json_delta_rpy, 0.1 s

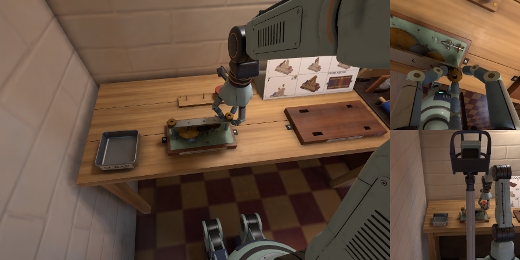R 399 35 112, 0 0 -100, -20 -98 0, 33, tips 0 -25 146, 22 13 147, -21 12 147. Base. Camera 52 200 575, 55 -8 -83, -14 -99 0

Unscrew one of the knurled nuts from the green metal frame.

{"arm": {"rotation": {"roll": -0.1, "pitch": -0.1, "yaw": -11.7}, "grip": 0.23}}
